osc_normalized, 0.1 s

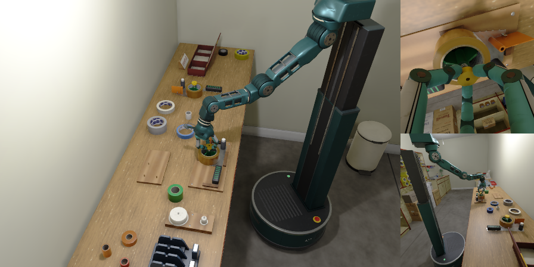R 624 59 102, -24 -8 -97, -91 -32 26, 24, tips 0 -18 150, 16 9 151, -21 12 153. Base. Camera 1043 1262 1290, -23 -72 -66, -96 29 1

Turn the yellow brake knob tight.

[0.000, 0.000, 0.000, -0.001, 0.001, -0.005, 0.88, 0.000, 0.000, 0.000, 0.000, 0.010, 0.003, 0.007, -0.004, -0.002, 0.000, 0.000, 0.000]
